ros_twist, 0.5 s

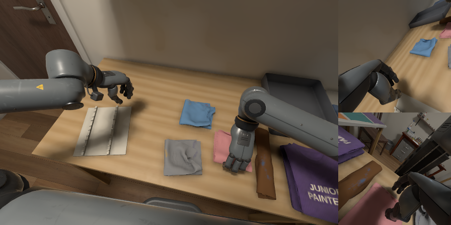R 337 -196 44, 5 -1 -100, -99 13 -6, 52, tips 17 13 123, 27 81 124, 6 81 124, -16 81 121. L 465 227 146, 1 0 -100, -86 50 -1, 18, tips 17 -30 123, 25 -63 124, 6 -64 124, -14 -64 121. Base. Head 8 55. Camera 122 10 581, 57 8 -82, 14 -99 0

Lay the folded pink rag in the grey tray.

right_twist: {linear: {x: -0.006, y: -0.004, z: -0.038}, angular: {x: 0.00, y: 0.00, z: 0.00}}
right_gripper: {position: 0.052}
right_thumb: {thumb_x: 0.000, thumb_y: 0.000, thumb_z: 0.000}
right_index: {index_x: 0.000, index_y: 0.000, index_z: 0.000}
right_middle: {middle_x: 0.000, middle_y: 0.000, middle_z: 0.000}
right_ring: {ring_x: 0.000, ring_y: 0.000, ring_z: 0.000}
left_twist: {linear: {x: 0.000, y: 0.000, z: 0.000}, angular: {x: 0.00, y: 0.00, z: 0.00}}
left_gripper: {position: 0.018}
left_thumb: {thumb_x: 0.000, thumb_y: 0.000, thumb_z: 0.000}
left_index: {index_x: 0.000, index_y: 0.000, index_z: 0.000}
left_middle: {middle_x: 0.000, middle_y: 0.000, middle_z: 0.000}
left_ring: {ring_x: 0.000, ring_y: 0.000, ring_z: 0.000}
cmd_vel: {linear: {x: 0.000, y: 0.000}, angular: {z: 0.000}}
head: {pan: 0.00, tilt: 0.00}
